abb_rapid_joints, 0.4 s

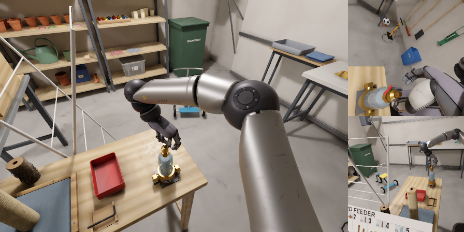R joints 124 16 50 78 130 106 -2, 474 -96 231, 2 6 -100, -69 -72 -6, 44, tips 12 11 104, 20 68 105, 5 67 105, -8 33 55. Torso joints 732. Base. Camera 133 -23 653, 73 -21 -66, -28 -96 0
MoveAbsJ [123.9,15.6,50.2,78.3,130.0,106.3,-2.0], vmax, fine, tool0;
g_MoveTo 43.7;
Set_thumb [12.5,11.3,104.1];
Set_index [19.6,67.8,105.5];
Set_middle [5.4,67.5,105.4];
Set_ring [-8.4,33.5,55.3];
Set_torso [731.8];
Set_base [0.0,0.0,0.0];

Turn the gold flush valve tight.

MoveAbsJ [138.3,51.2,51.7,102.0,125.8,92.5,-10.8], vmax, fine, tool0;
g_MoveTo 44.1;
Set_thumb [12.6,11.2,104.1];
Set_index [19.5,67.7,105.5];
Set_middle [5.9,67.9,105.3];
Set_ring [-8.6,33.7,55.1];
Set_base [0.1,0.0,0.0];
